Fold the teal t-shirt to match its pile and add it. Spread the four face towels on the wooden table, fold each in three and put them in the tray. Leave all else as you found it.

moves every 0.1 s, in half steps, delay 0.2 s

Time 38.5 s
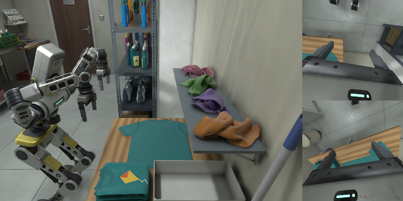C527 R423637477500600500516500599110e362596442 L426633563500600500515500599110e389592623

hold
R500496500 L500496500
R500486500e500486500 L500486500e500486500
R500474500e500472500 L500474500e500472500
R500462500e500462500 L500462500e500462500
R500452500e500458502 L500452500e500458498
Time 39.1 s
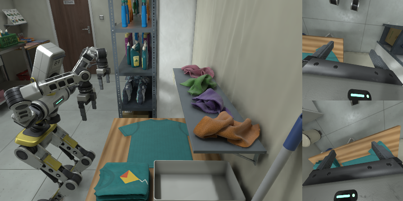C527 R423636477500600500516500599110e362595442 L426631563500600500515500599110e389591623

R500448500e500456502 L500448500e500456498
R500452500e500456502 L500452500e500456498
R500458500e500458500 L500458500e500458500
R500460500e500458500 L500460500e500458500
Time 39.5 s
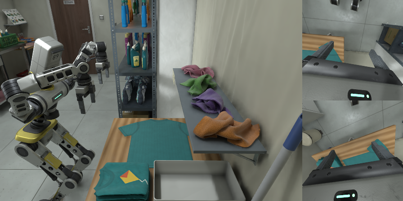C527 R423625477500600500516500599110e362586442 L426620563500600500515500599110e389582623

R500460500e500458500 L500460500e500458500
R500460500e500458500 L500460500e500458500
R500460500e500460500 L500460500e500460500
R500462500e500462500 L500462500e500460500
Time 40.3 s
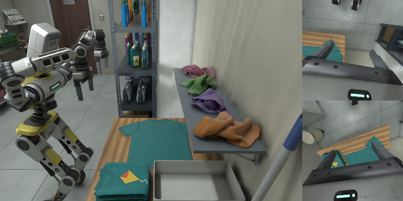C527 R423607477500600500516500599110e362569442 L426602563500600500515500599110e388564623

R500472500e501462496 L500472500e501462504
R500484500e500476498 L500484500e502476502
hold
hold
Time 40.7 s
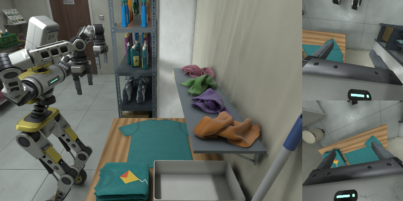C527 R423600477500600500516500599110e362560442 L426595563500600500515500599110e389555623

hold
hold
hold
R505500491500500498500 L509494493499500494500
R513502478499502496500 L520488486497502490500
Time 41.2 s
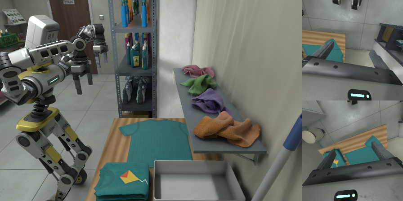C527 R423600477500600500516500599110e362559442 L426595563500600500515500599110e389555623

R521506466499502494500 L529482480496502483500
R526506459499502490500 L538478475497502479500
R529506451497502490500 L544474471495502475500
R531506446497502490500 L549472468495502473500e495488477
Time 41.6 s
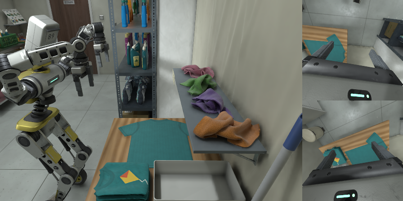C527 R426601472504600500517500599110e361560440 L431592560509600498516501599110e389554622

R533506446498502488500 L549470468496502471500
R533506446498502488500e501524480 L549470466494502471500
R533508446498504488500e505524480 L549470466493504473500
R533508446498504488500 L549470468493504473500
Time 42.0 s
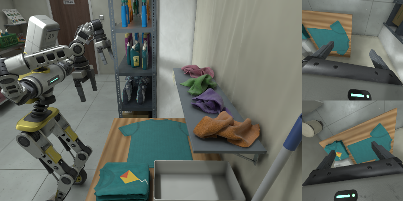C527 R433602460512599498518500598110e361563437 L441586553529596494518500598110e388552616

R533506446496502487500 L549468468494502471500
R531506446496502487500 L549468466494502471500
R533506446498502488500e506524485 L549468466494502471500
R533508446497504490500e508526485 L547468466495502473500
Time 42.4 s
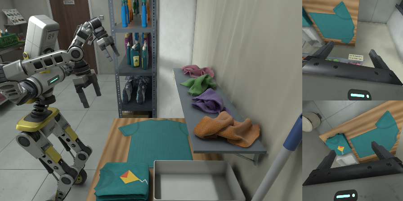C527 R439603450520598496520500598110e361568433 L450580547546588490520501598110e389550612

R533506446498504488500 L547468468495502473500
R533504448498502488500 L547468468494504471500
R529504451497502490500 L544470471493504473500
R526506455497502490500 L538472475495502477500e499498478
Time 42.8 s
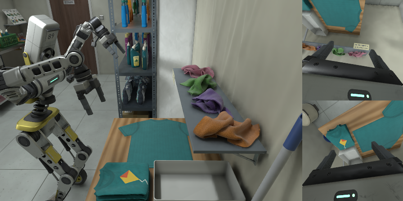C527 R447605436529595493522500597110e363572430 L462573538564575485522500597110e390550606

R523504463497502492500 L531478480496500481500e497496479
R516502474499502494500 L520482483498502486500
R508500487 L511490491
R503500496 L504498499498500498500
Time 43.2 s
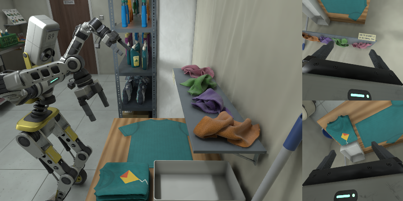C527 R453606427535593491524500597110e364575429 L470567533575563482524500597110e390549602

hold
hold
hold
hold
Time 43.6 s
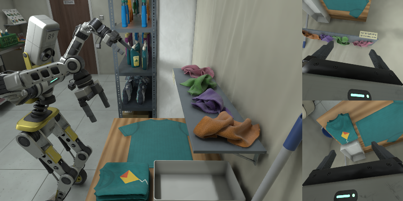C527 R453606427536593491524500597110e364576429 L471566532576562481524500597110e390549602

R492504513500500500497 L489512505501500504497
R486508530500498502493 L476526511503498508493
R478510546 L465538520502498512500
R472514557501498504494 L459548523502498516494
R467518564501498506500 L450556526504498519500
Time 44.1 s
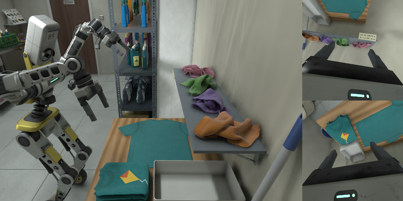C527 R452607430536593491524500597103e363575429 L468569533575564482524500597103e390549603

R464520572501498506494e486490498 L444560527505498521494
R462520574501498506500e488488500 L442562529505498523500
R464518574503496506494e492490503 L442562529505496523494
R464520574503496506500 L444564529505496523500
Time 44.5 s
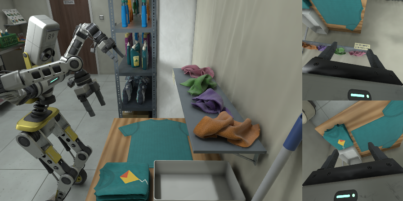C527 R446610441533594492522501597091e360574427 L459579538567572484522500597091e388549610

R464520574501498506494 L444564529503498523494
R464518574501498504500 L442562529503498523500
R464518576501496504494 L442562529505498521494
R464520574501496506500 L442562529505498521500
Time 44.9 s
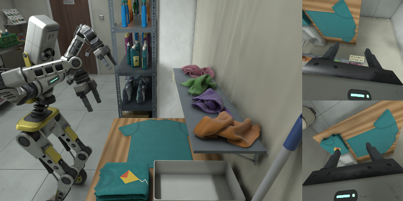C527 R437615459529595493520501598079e359572428 L445594545553584488520501598079e387551618

R464520574501498506494e512482520 L442562529505496523494
R464518574503498506500e513480524 L444562529505496523500
R464518572503496506496e515482524 L444560527503498523496
R467518568501496504500 L446556525503498521500
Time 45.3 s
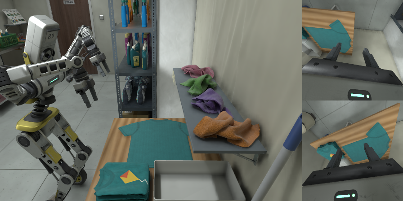C527 R430619476526596495518501598067e361570431 L433608551539592492518500598067e387553624

R470516561501498504497 L452550524504498519497
R475512549501498504500 L461540519504498515500
R483510536 L472528512503498510500e499502508
R491506519 L485516506
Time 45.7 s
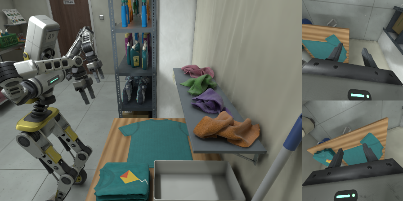C527 R423623489523597496516501599060e364566437 L422619557527596495516500599060e388557628

L496504501500500502500
hold
hold
L500500500
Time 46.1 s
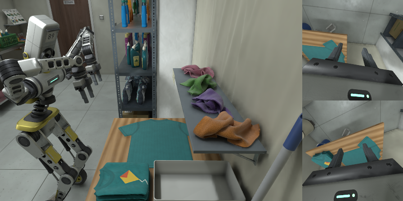C527 R420624495521598496516500599060e366565439 L417624559521598497515500599060e388557629

hold
R500500500500500502500e489480511
Re479464523
R500498500500500500500e474458527
Re474460529
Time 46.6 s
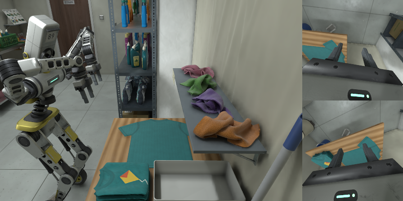C527 R420624495521598497515500599060e365563440 L417624559521598497515500599060e388557629

Re476464529
hold
hold
hold
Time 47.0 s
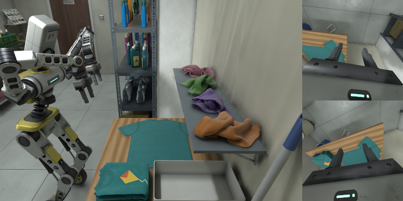C527 R420624495521598497516500599060e360555446 L417624559521598497515500599060e388557629

hold
B500500494
B500500484
B500500472
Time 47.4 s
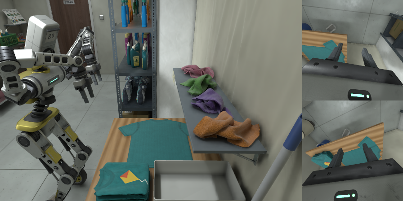C527 R420624495521598497516500599060e360554447 L417624559521598497515500599060e388557629

B500500461
R498500498 L500500498 B500500451
B500500442
B500500434
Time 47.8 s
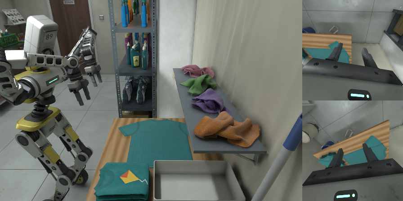C527 R415624487520598495525500597060e352554444 L418624550520598495525500597060e394557624

B500500429
B500500425
B500500423
B500500422
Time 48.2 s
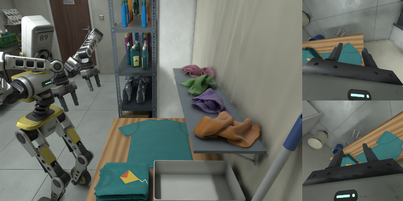C527 R402624470519598491544500590060e332554441 L418624531519598491544500590060e409557610

B500500423
B500500426
B500500432
B500500438
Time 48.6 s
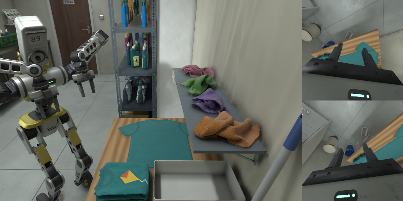C527 R383624454516598487564500577060e309554443 L413624511516598487564500577060e422557589

B500500446
B500500455
B500500465
B500500476
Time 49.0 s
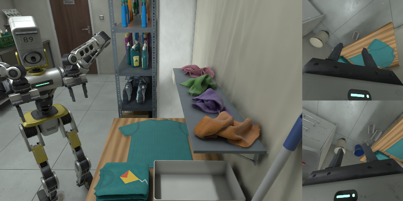C527 R366624446514598484576500564060e290554448 L406624496513598484576500565060e429557570

R502500500 B500500488
L502500502 B504500497
B514500501
B528500501
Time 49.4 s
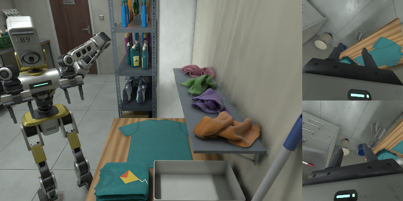C527 R360624444513598483580500560060e283554451 L403624491512598483580500560060e431557562

B542500500
B552500500
R502502498 B558500500
B561500500
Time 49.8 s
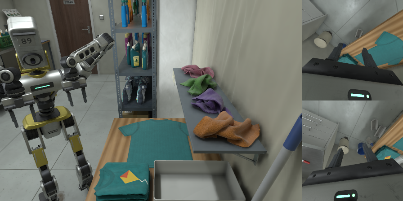C527 R368624433513598483580500560060e289554443 L411624481513598483580500560060e437557554

B560500499
B555500499
B547500500
B536500500
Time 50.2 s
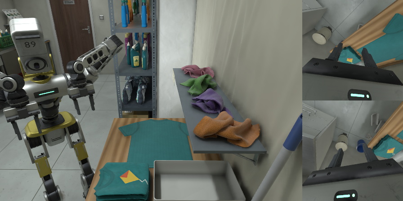C527 R384624412512598483580500560060e305554422 L427624459512598483580500560060e453557533

B523500500
hold
B502500505
B502500515
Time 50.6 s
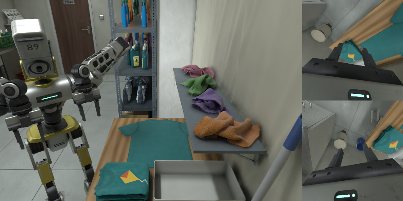C527 R393624400512598483580500560060e315554408 L435624448512598484580500560060e463557519

B505500526
R504502499 B508500535
B511500544
B513501553
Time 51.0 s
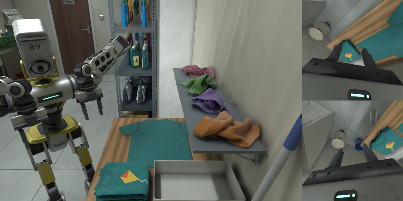C527 R398624402513598484577500564060e319554406 L438624451513598484577500564060e463557523

R502500500 L502500500 B514501561
L502500502 B515501567
B516501572
B517501576
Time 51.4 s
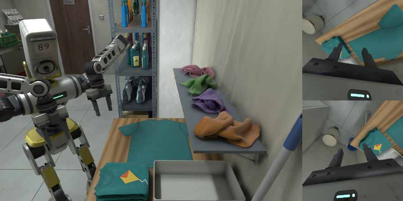C527 R418624406516598486565500576060e338554397 L449624461516598486565500576060e461557535

B518501579
B518501580
B518501580
B518502578
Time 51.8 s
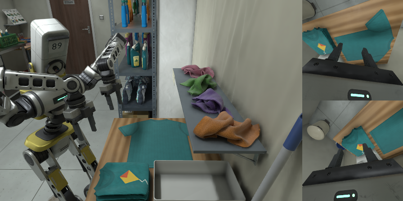C527 R440624415518598490549500587060e367554389 L459624475518598490548500588060e456557552

B517502575
B516501571
B514501565
B513501558
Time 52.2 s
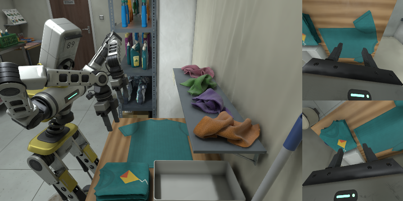C527 R464624431520598494527500596060e398554389 L468624494520598494526500596060e446557568

B511500550
B509500542
B507500533
B505500522
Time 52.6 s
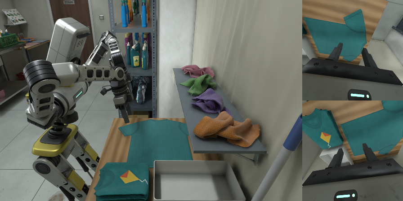C527 R479624448521598498507500600060e421554393 L471624511521598498507500600060e436557578

R500500498 B503500511
R499500496 L501500496
R498500498
hold
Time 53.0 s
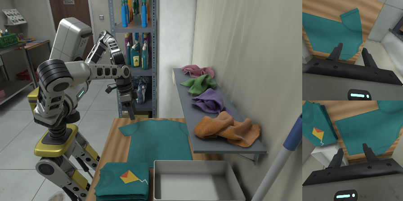C527 R483624453521598500502500600060e430554396 L471624516521598500501500600060e432557581

hold
R497512494e506512487 L494514497500496500500
R492528487500500500496e512526473 L487528492500490498497e511502493
R490542481500500498500e515538462 L479540487501486496500
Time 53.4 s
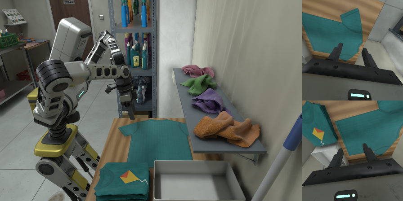C527 R483624453521598500502500600060e430554396 L471624515521598500501500600060e432557581

R489552476500500498497e518544458 L476550487501484496500
R485560474500500498500e513546459 L474560486503480496500
R485566474500500498496e513548461 L472566486501478496495
R487570474500500498500e513550465 L474570486501478496500
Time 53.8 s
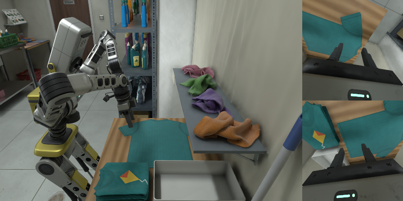C527 R481634448522598500502500600053e433562389 L467634513523597503490500599057e435556577

R489570476500500498497e514552468 L477570489501476496500
R489570478500500498500e514554472 L481570489501476496500
R491570479501500496497e513556476 L483570492501476496495
R492570481e511556475 L485572494501476496500
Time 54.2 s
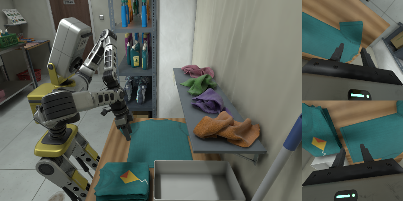C527 R478649443523597500502500600046e436573381 L462649510526596508473499596052e439553565

R494570481500500498500e513560479 L489570494501478496500
R498572484e514560486 L494570497501478496500
R498572486e512560487 L498570500501480496500
R500566488e508558487 L498566500500488498500
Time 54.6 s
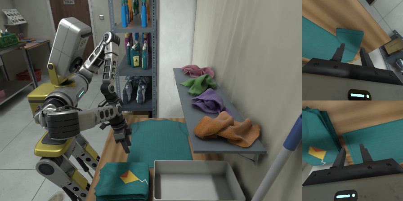C527 R476665439525597500502500600043e439585376 L459665509527595513457499590047e446554547

R499558490e507556493 L498558500500496500497
R499548494e505542495 L500548500498498500497
R501536496 L500536500
R500520498 L500520500
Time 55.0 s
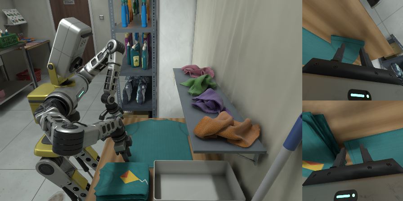C527 R476677437525597500502500600043e441598373 L458677509526595516450499587044e454562535

hold
R500500500
hold
hold
hold
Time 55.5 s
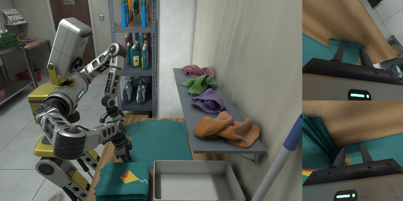C527 R476682436525597500502500600043e442601373 L458682509527595515450500587044e457567532

R500504502 L500504502
R499508504 L500508502
L500508500
R500502500500502500497
R500502500500502500509
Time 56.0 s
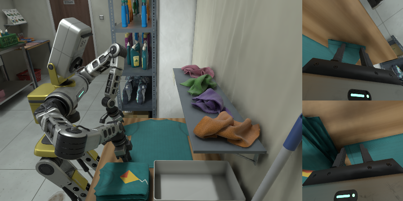C527 R476683436525597500502500600043e442601373 L458683509527595515450500587044e458567532

hold
hold
hold
hold
hold
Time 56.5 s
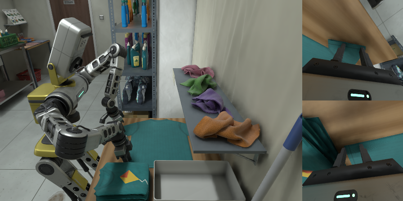C527 R476683436526597500502500600040e442601373 L458683509527595515450500587044e458567532

hold
R500504500 L500506500
R500506500 L500508500
hold
R500506500500500500500
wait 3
